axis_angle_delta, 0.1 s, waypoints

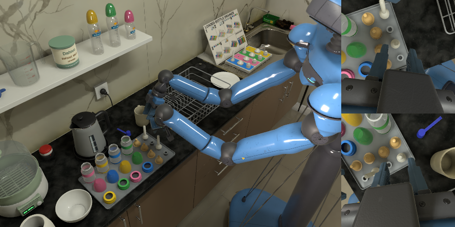R 750 -101 176, 39 28 -88, 58 -81 0, 36. L 673 -7 176, 21 -44 -87, -90 -43 0, 36. Base. Camera 456 962 1152, 12 -74 -66, -99 -15 -1

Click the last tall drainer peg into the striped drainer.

right position: -0.4 -0.5 -1.0; rotation: -0.08 -0.99 -0.15 0.2
left position: 0.0 0.1 -1.0; rotation: 0.55 -0.27 0.79 0.5
base: 0.0 0.0 0.0
